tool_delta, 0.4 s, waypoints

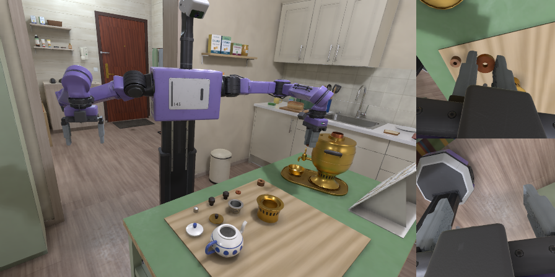R -419 294 730, 0 100 0, -94 0 -34, 94. L 479 322 915, -1 100 0, 22 0 -97, 23. Base. Camera 578, 2 34 94, 100 -6 0

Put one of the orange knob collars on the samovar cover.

R500500500 L623495423500501455487
